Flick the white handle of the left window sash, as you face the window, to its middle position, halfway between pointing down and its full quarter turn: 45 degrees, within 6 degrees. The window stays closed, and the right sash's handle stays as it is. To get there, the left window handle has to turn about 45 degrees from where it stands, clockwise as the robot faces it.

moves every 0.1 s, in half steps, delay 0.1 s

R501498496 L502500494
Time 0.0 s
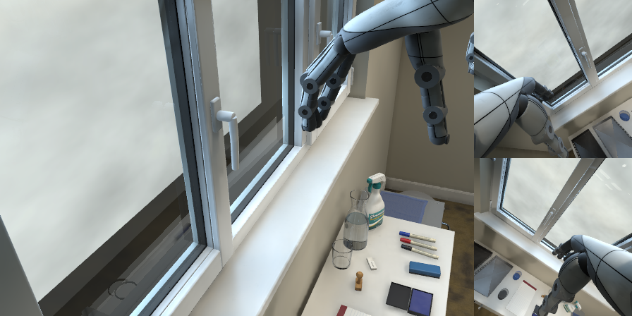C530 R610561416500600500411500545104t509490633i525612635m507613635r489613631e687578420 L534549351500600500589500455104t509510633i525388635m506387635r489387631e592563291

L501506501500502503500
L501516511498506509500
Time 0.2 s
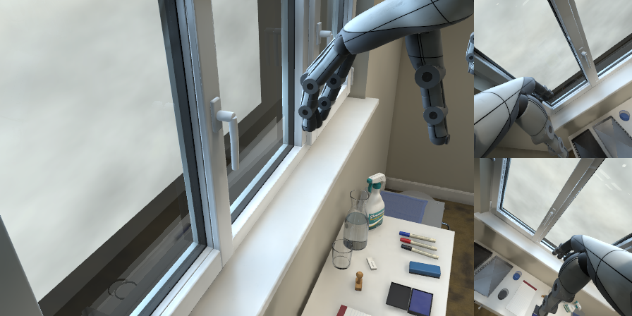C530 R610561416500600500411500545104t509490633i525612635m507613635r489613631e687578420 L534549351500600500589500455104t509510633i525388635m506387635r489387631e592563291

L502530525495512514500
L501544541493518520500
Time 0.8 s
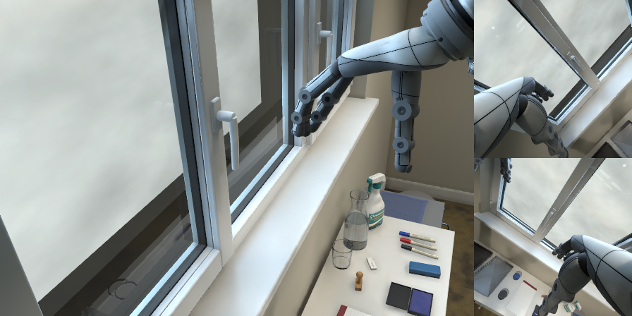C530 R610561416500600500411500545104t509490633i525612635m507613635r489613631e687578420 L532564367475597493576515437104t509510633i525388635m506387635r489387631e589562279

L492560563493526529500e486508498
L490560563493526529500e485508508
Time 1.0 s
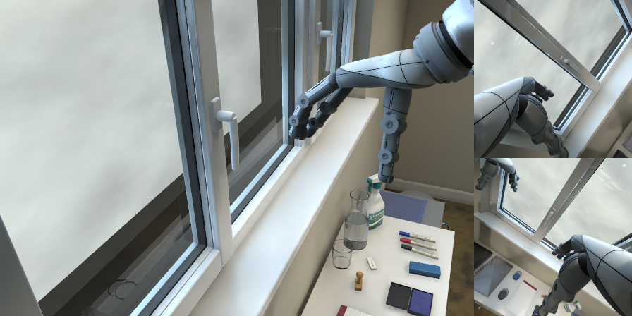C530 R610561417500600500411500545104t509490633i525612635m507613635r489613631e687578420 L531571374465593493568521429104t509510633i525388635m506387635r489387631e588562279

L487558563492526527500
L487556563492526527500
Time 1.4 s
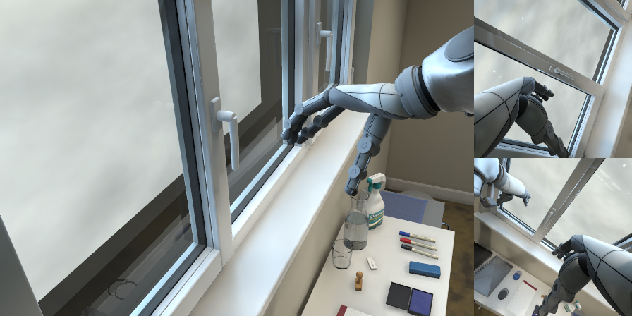C530 R610561416500600500411500545104t509490633i525612635m507613635r489613631e687578420 L528581386448585495551526418104t509510633i525388635m506387635r489387631e586564282

L480552568492526530500e481516537
L477552568492526527500e480520541
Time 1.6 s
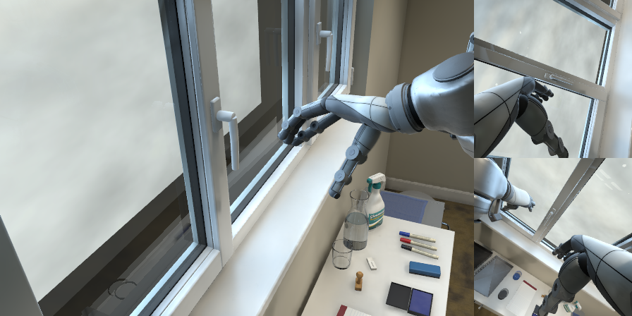C530 R610561416500600500411500545104t509490633i525612635m507613635r489613631e687578420 L526586394439579497541528413104t509510633i525388635m506387635r489387631e584565285

L477552568492526527500e474524544
L473550570492526530500e469530547
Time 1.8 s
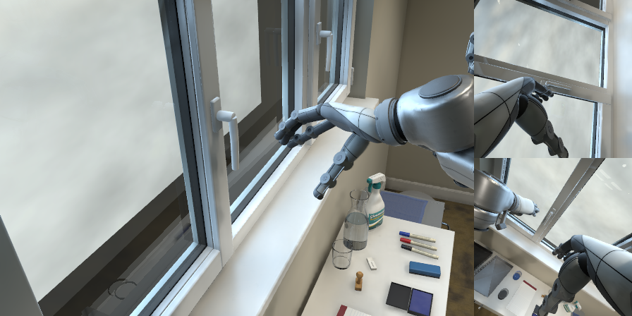C530 R610561416500600500411500545104t509490633i525612635m507613635r489613631e687578420 L523592401431573500530529409104t509510633i525388635m506387635r489387631e583567289

L470548570492526530500e466536550
L467546570493526529500e462544552
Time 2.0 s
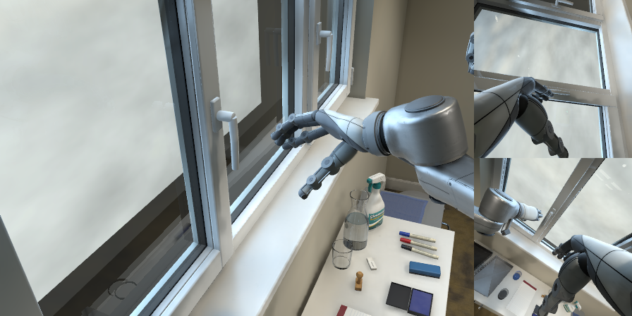C530 R610561416500600500411500545104t509490633i525612635m507613635r489613631e687578420 L519598411423563506515528405104t509510633i525388635m506387635r489387631e578571296

L462542570493526529500e456550552
L459542571492526530500e452556554
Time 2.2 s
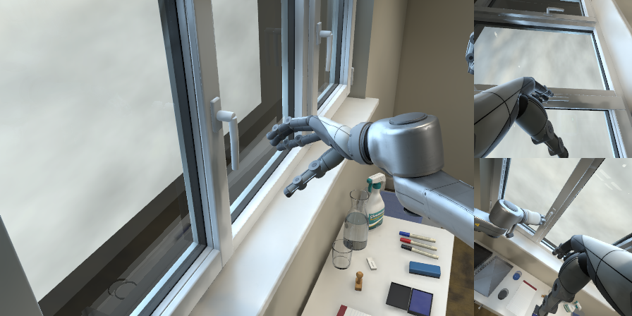C530 R610561416500600500411500545104t509490633i525612635m507613635r489613631e687578420 L515602419417555511504526403104t509510633i525388635m506387635r489387631e575576301

L453540571492526530500e449564554
L447538568492526530500
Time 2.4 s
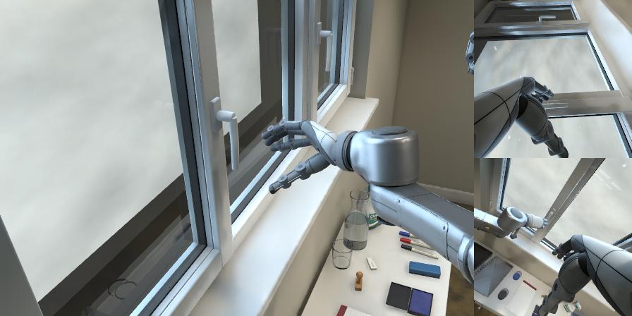C530 R610561416500600500411500545104t509490633i525612635m507613635r489613631e687578420 L512605425414549516496523403104t509510633i525388635m506387635r489387631e572578304

L439534563492526530500
L431530554492526530500
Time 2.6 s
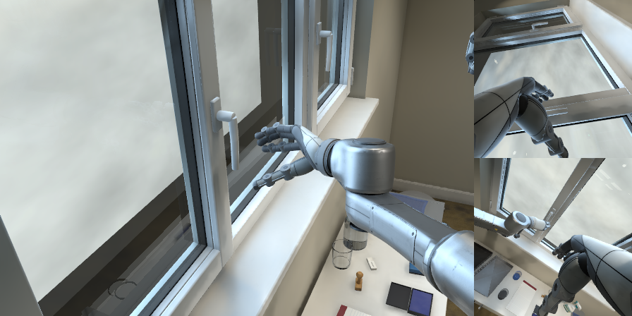C530 R610561417500600500411500545104t509490633i525612635m507613635r489613631e687578420 L506609433411541522485519403104t509510633i525388635m506387635r489387631e568585309

L427522534493524526500
L426512512494522524500
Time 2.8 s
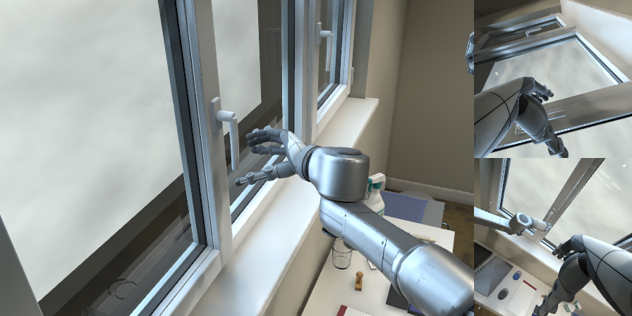C530 R610561417500600500411500545104t509490633i525612635m507613635r489613631e687578420 L499612439410533529474513404104t509510633i525388635m506387635r489387631e562593314

L437502487494518522500
L453496469494514519500
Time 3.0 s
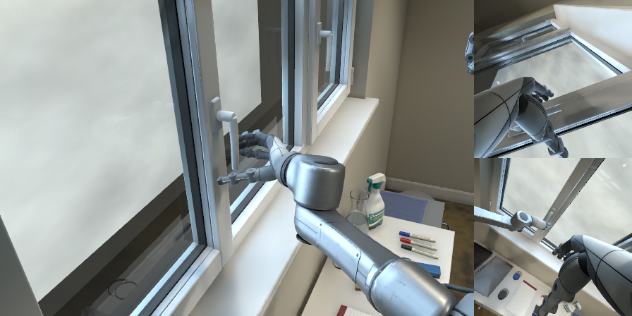C530 R609561417500600500411500545104t509490633i525612635m507613635r489613631e687578420 L491614440410526534466508406104t509510633i525388635m506387635r489387631e558600315

L469492462490510515500
L479490463480504514500
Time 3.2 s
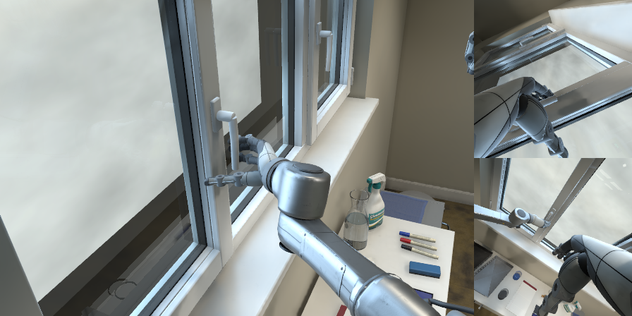C530 R609561416500600500411500545104t509490633i525612635m507613635r489613631e687578420 L486613436410521538461502408104t509510633i525386634m506387635r489387631e553603312

L485486465474500514500
L482480460474498514500i501508503
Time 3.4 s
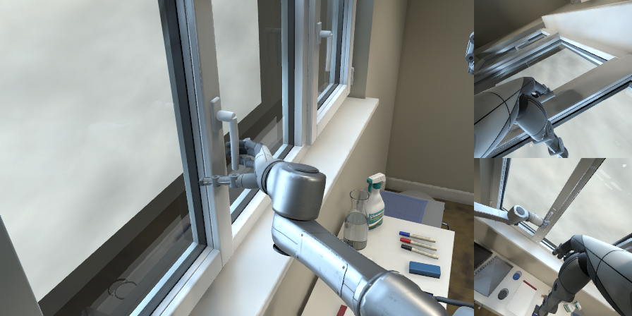C530 R610561416500600500411500545104t509490633i525612635m507613635r489613631e687578420 L485612435410521538460494408104t509510633i524379632m506387635r489387631e555600312

R499498492 L477480456477498511500i501512505
R493496483 L474478453481498510500i501516506
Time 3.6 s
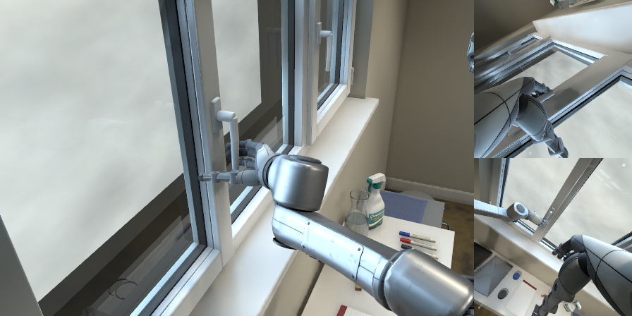C530 R611561418500600499411500545104t509490633i525612635m507613635r489613631e687578420 L485611434409519536461483410104t509510633i524374629m506387635r489387631e561595314

R490496481 L476474455485500508500i501522509e512498511
L468476445484498510500i501526510e489512501
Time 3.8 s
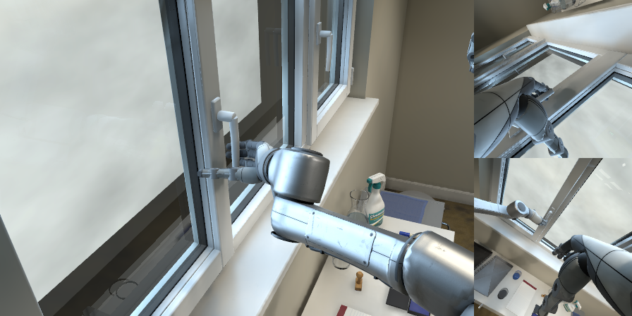C530 R611561418500600499411500545104t509490633i525612635m507613635r489613631e687577419 L486608432409519536460475412104t509510633i526372628m506385635r489386631e566591315

L458476439479494511500i499529510e489516506
L459470440477496514500i500532511m501506501e492516512
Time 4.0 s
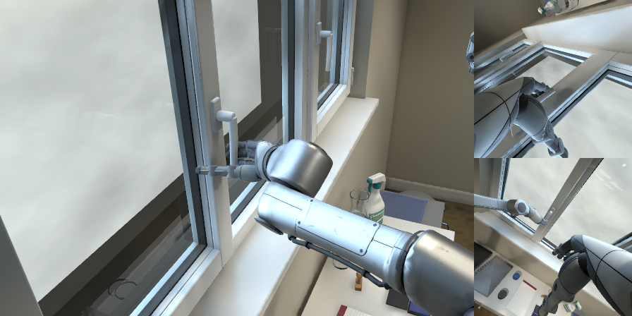C530 R610561418500600500411500545104t509490633i525612635m507613635r489613631e686577419 L484608430408519535461470413104t509510633i525372628m506382634r488383630e565591315

L463464446475496516500i500534511m501507501r501506502e494520519
L464460450475496516500i499537511m501509501r501508502e494526524
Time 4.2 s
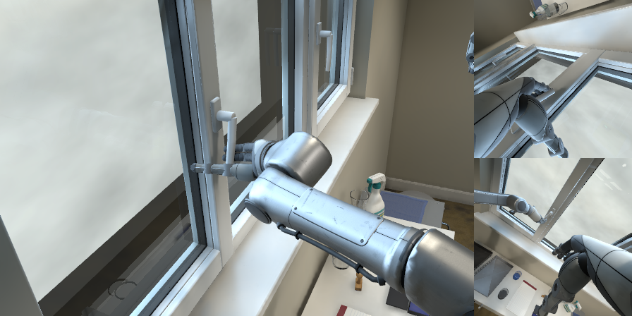C530 R610561417500600500411500545104t509490633i525612635m507613635r489613631e686577419 L483605427407518533462460416104t509510633i526373628m506382634r488381629e564592314

L466456454475496516500i499539511r501509503e492532530
R495496485 L467454455478496516500m501509502r501510503e489538533
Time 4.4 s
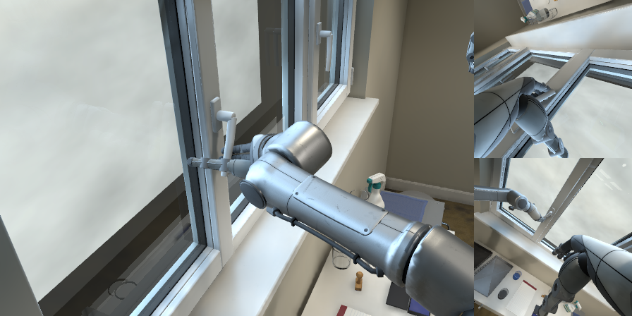C530 R611561418500600500411500545104t509490633i525612635m507613635r489613631e686577419 L481602424407517532464448422104t509510633i527376630m507384634r489382630e564594317

R495496485 L469456459484494515500m500509502r500510503e489544536
L471462464492494512500i497534508r500510503e489544533
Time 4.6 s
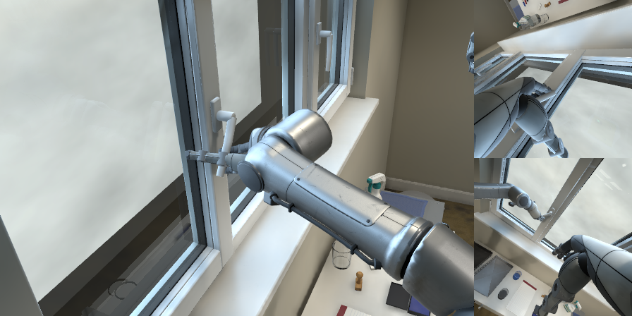C530 R610561417500600500411500545104t509490633i525612635m507613635r489613631e686577419 L481600423406516531466442426104t509510633i528379632m507386635r489383630e564595318

L474472469498494509500i496532508r500511503e493536526
Lr499511503e495522514
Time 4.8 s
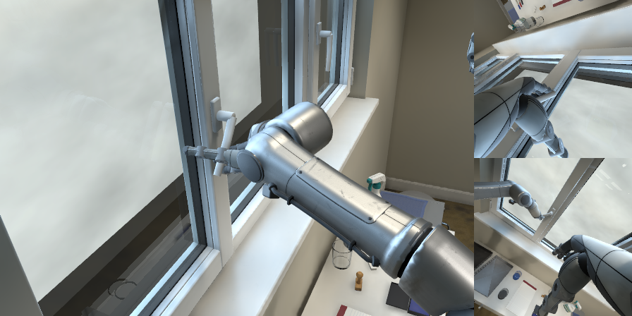C530 R610561417500600500411500545104t509490633i525612635m507613635r489613631e686577419 L480599422406516530467439428104t509510633i528381632m507387635r490383630e563598320

Lr499512503
Li496530507
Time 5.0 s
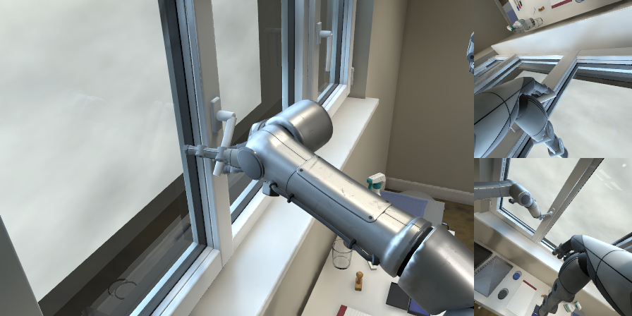C530 R611561417500600500411500545104t509490633i525612635m507613635r489613631e686577419 L480599422406516530467438429104t509510633i527382633m507389636r489385631e563599321

L474476472m500505500r499511502
L473472470503496508500i495530507e488536519
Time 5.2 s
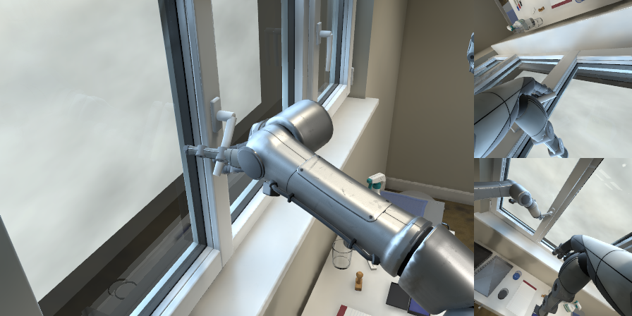C530 R611561417500600500411500545104t509490633i525612635m507613635r489613631e686577419 L480599422406517530467438429104t509510633i527383633m507390636r489386631e563599321

L474470469501496511500m500503500e486544525
L476470470501494511500i495529506e490540523
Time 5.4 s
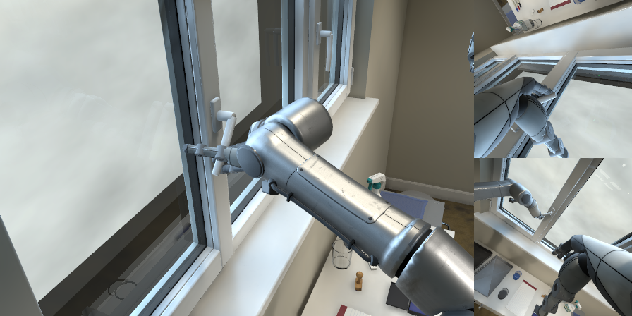C530 R611561417500600500411500545104t509490633i525612635m507613635r489613631e686577419 L480598421406516530467436431104t509510633i527384633m507390636r489387631e563600322

L477470469502494510500i495529506m500502499r500510503e494530516
Lm500501499e495520509
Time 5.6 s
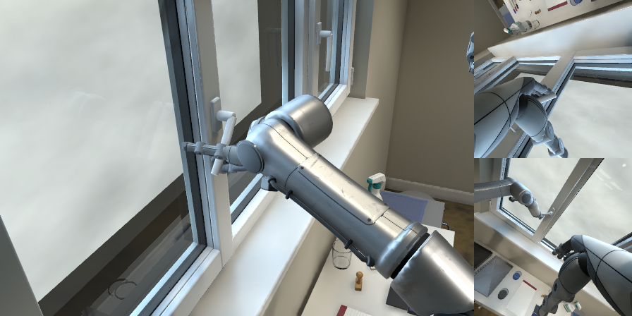C530 R610561417500600500411500545104t509490633i525612635m507613635r489613631e686577419 L480597421406516529468433433104t509510633i526383633m506389636r488386631e562605325

L480476471r500511503e497514503
Le499510501
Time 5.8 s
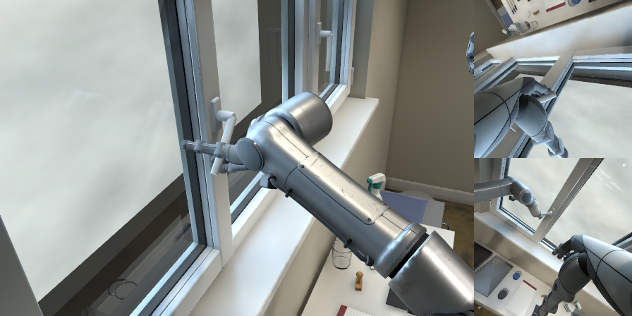C530 R610561417500600500411500545104t509490633i525612635m507613635r489613631e686577419 L480597421406516530468433433104t509510633i526383633m506389635r489385631e562605325

hold
L482480476m500502501r500513503
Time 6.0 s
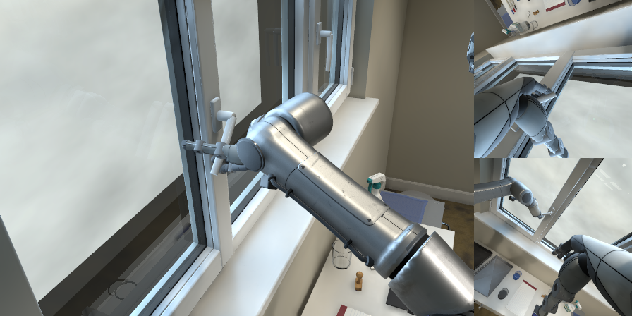C530 R610561417500600500411500545104t509490633i525612635m507613635r489613631e686577419 L480597421406515529468433433104t509510633i526383633m506388635r489385631e562605325

L483488483i495529506m500501501
L488498492r500513503
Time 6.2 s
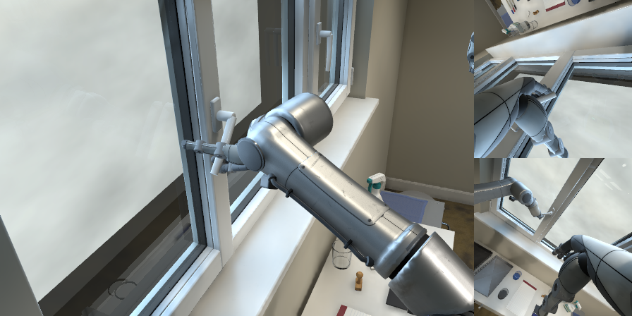C530 R611561417500600500411500545104t509490633i525612635m507613635r489613631e686577419 L480597421406515529468433433104t509510633i526384633m506388635r489385631e562605325

L492510503e503524518
L497520513i496525505m500499500r500510502e509504511
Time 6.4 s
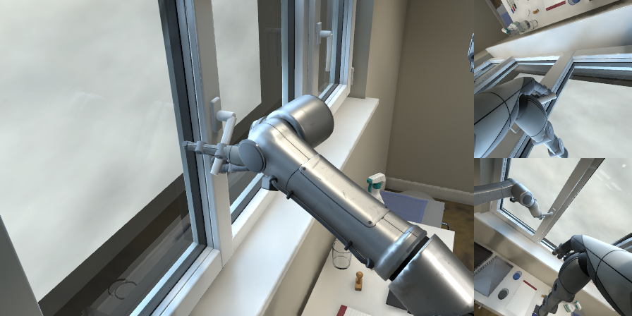C530 R610561416500600500411500545104t509490633i525612635m507613635r489613631e686577419 L480598422406515529469433432104t509510633i524388635m506389636r488390632e562606326

L507528519506494505500m500498500r500505501e516482500
R499500499 L529526512i499513502r500495499e520450480
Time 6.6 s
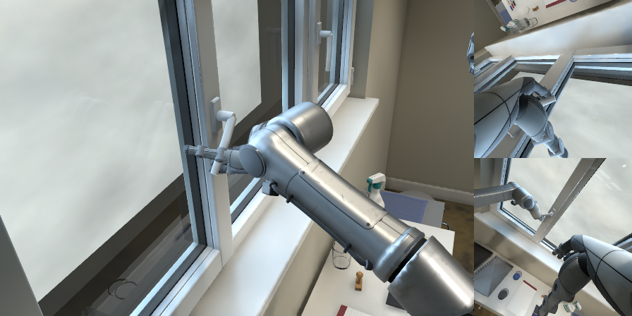C530 R609561416500600500411500545104t509490633i525612635m507613635r489613631e686578419 L479601424405513528470434431099t509510633i521400638m506389636r488398634e562607327

R507498495 L562516496i500503501r500490498e527422454
L588504479i503485498r500491498e532412440
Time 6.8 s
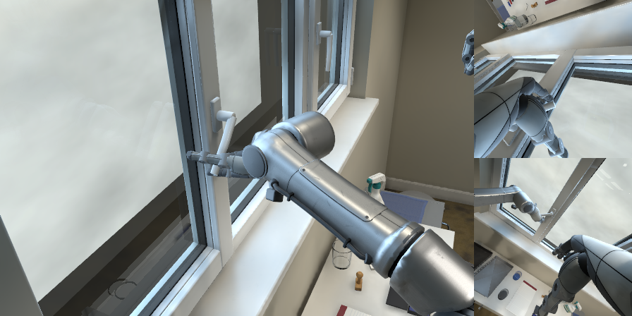C530 R608561417500600500411500545104t509490633i525612635m507613635r489613631e686578420 L482604425404512527472434430095t509510633i521410639m506388636r488395633e564602325

L598500462i503481496r500494499e529422437
L592502456i503483496e525438439
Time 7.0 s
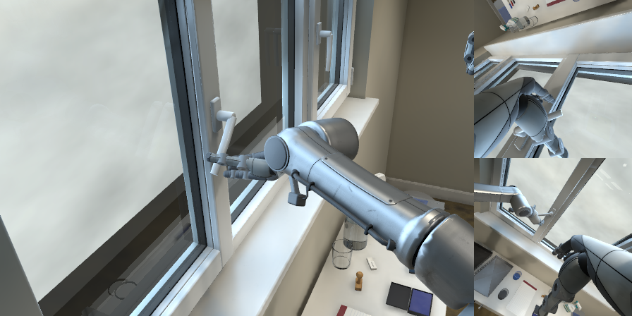C530 R610561416500600500411500545104t509490633i525612635m507613635r489613631e687578420 L491604423404511527473435429099t509510633i522402638m506387636r488388632e568591317

L570502463i502489497e516458452
L541502472e505478470
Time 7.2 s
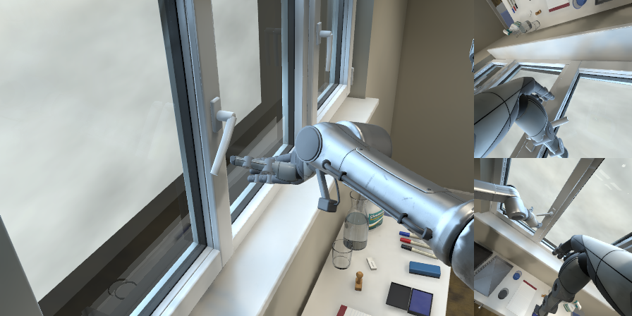C530 R611561416500600500411500545104t509490633i525612635m507613635r489613631e687578420 L502604419404510528473435429103t509510633i524394637m506387636r488386632e572583310

L517504483
hold
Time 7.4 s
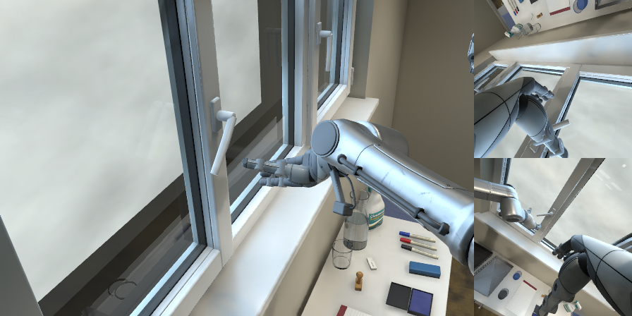C530 R610561416500600500411500545104t509490633i525612635m507613635r489613631e687578420 L505605416404511527473435429104t509510633i525390636m506387636r488386632e573579306

R504498496 L504498496
hold
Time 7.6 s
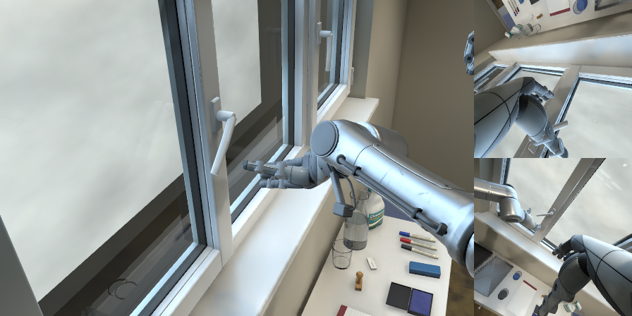C530 R609561417500600500411500545104t509490633i525612635m507613635r489613631e687578420 L504605416404511527472435429104t509510633i525390636m506387636r488386632e573579306

hold
hold
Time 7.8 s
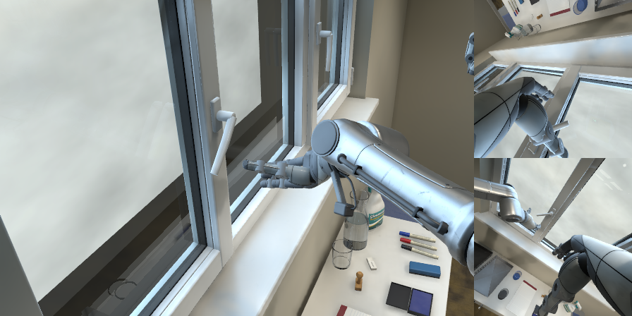C530 R610561417500600500411500545104t509490633i525612635m507613635r489613631e687578420 L505605416404511527472435430104t509510633i525390636m506387636r488386632e573579306

L500498494
R498498496 L501498493
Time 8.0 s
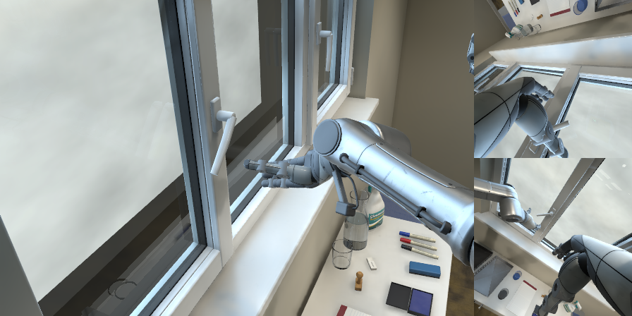C530 R610561416500600500411500545104t509490633i525612635m507613635r489613631e687578420 L505605416404512527472435430104t509510633i525390636m506387636r488386632e573579306

L502496491
hold
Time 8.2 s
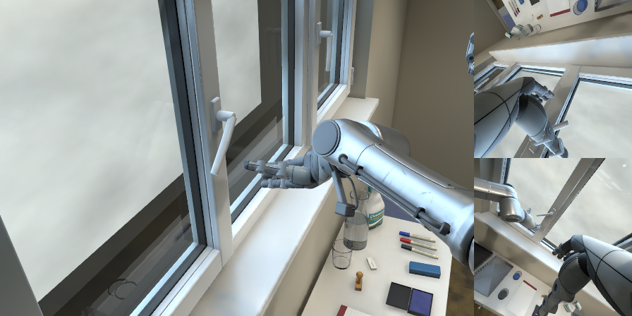C530 R610561416500600500411500545104t509490633i525612635m507613635r489613631e687578420 L505605416404512527472435430104t509510633i525390636m506387636r488386632e573578305

hold
hold
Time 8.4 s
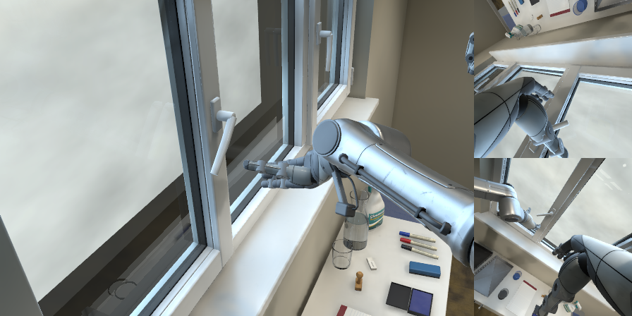C530 R610561416500600500411500545104t509490633i525612635m507613635r489613631e687578420 L505604415404512527472435430104t509510633i525390636m506387636r488386632e574578305

hold
hold
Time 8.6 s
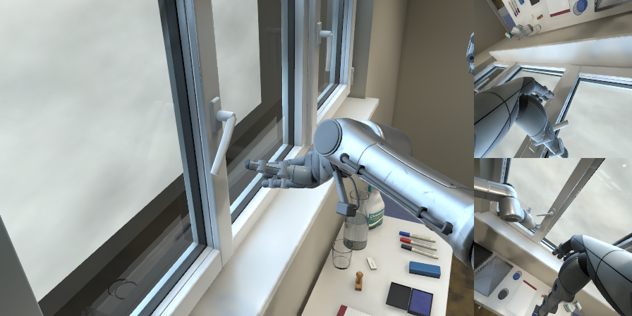C530 R610561416500600500411500545104t509490633i525612635m507613635r489613631e687578420 L505604415404512527472435430104t509510633i525390636m506387636r488386632e574578305

hold
hold
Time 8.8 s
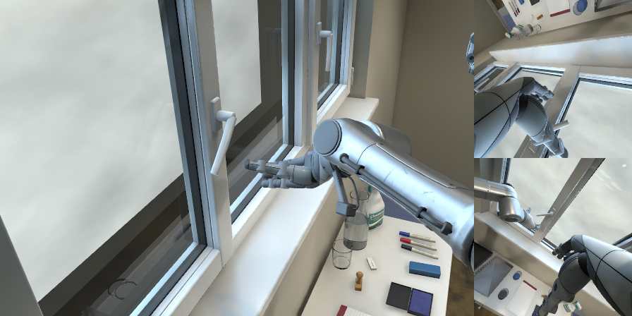C530 R610561416500600500411500545104t509490633i525612635m507613635r489613631e687578420 L505604416404512527472435430104t509510633i525390636m506387636r488386632e574578305

hold
hold
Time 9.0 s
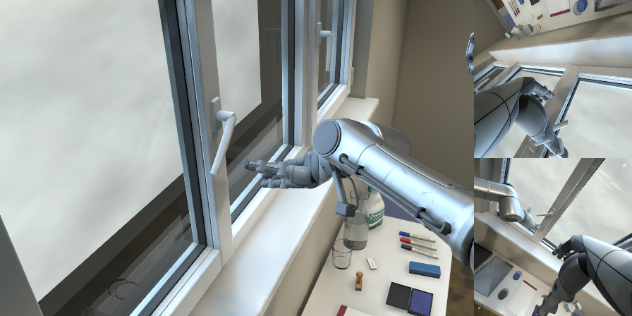C530 R610561416500600500411500545104t509490633i525612635m507613635r489613631e687578420 L505604416404512527472435430104t509510633i525390636m506387636r488386632e574578305

hold
hold
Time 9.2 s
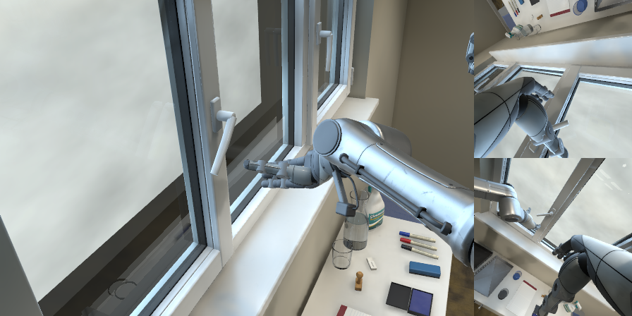C530 R610561416500600500411500545104t509490633i525612635m507613635r489613631e687578420 L505604415404512527472435430104t509510633i525390636m506387636r488386632e574578305

hold
hold
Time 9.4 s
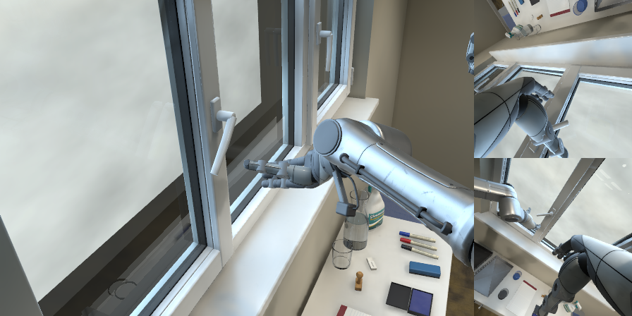C530 R610561416500600500411500545104t509490633i525612635m507613635r489613631e687578420 L505604416404512527472435430104t509510633i525390636m506387636r488386632e574578305

hold
hold
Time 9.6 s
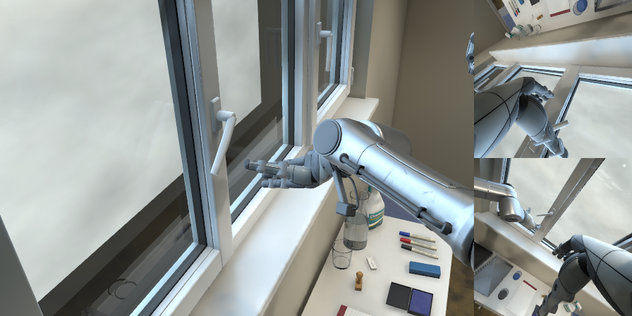C530 R610561416500600500411500545104t509490633i525612635m507613635r489613631e687578420 L505604416404512527472435430104t509510633i525390636m506387636r488386632e574578305

done
